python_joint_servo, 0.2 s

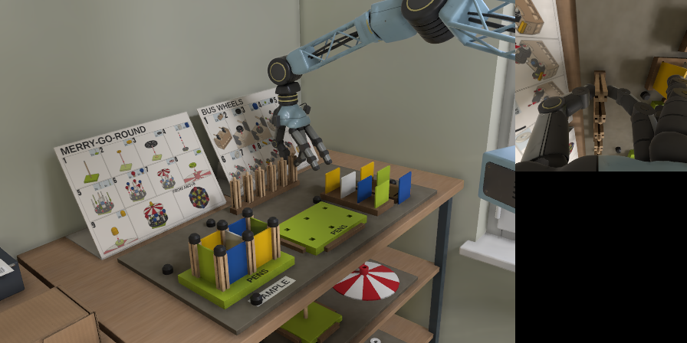R joints 2 77 40 49 -43 68 -173, 932 186 101, -4 -3 -100, -92 -38 5, 12, tips 0 -20 175, 30 114 165, 0 16 178, -30 114 165. Torso joints 619. Camera -377 848 627, 86 -36 -36, -40 -91 -5
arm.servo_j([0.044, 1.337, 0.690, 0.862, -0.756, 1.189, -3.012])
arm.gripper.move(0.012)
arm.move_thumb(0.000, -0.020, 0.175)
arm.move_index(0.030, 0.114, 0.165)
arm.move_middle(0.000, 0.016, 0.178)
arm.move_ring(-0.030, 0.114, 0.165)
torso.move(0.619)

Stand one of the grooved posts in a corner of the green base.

arm.servo_j([0.047, 1.329, 0.691, 0.871, -0.754, 1.190, -3.010])
arm.gripper.move(0.000)
arm.move_thumb(0.000, 0.013, 0.158)
arm.move_index(0.030, 0.106, 0.170)
arm.move_middle(0.000, -0.032, 0.146)
arm.move_ring(-0.030, 0.106, 0.170)
